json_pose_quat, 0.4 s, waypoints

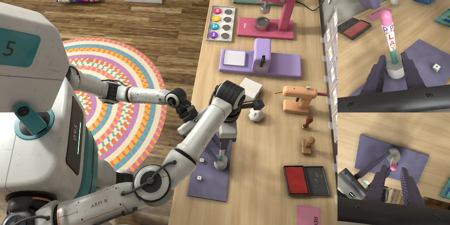R 567 31 197, -1 0 -100, -13 -99 0, 30. L 560 42 73, 50 -70 -51, -81 -59 0, 34. Base. Camera 426 -428 1111, -3 55 -84, 99 -9 -9
{"right": {"position": [0.567, 0.031, 0.197], "rotation": [0.001, 0.998, -0.063, -0.004], "gripper": 0.030}, "left": {"position": [0.560, 0.042, 0.073], "rotation": [0.226, 0.775, -0.394, 0.440], "gripper": 0.034}, "base": [0.000, 0.000, 0.000]}

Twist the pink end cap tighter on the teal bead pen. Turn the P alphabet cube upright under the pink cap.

{"right": {"position": [0.567, 0.031, 0.160], "rotation": [0.000, 1.000, 0.019, 0.001]}, "left": {"position": [0.567, 0.032, 0.069], "rotation": [0.224, 0.775, -0.394, 0.441]}}
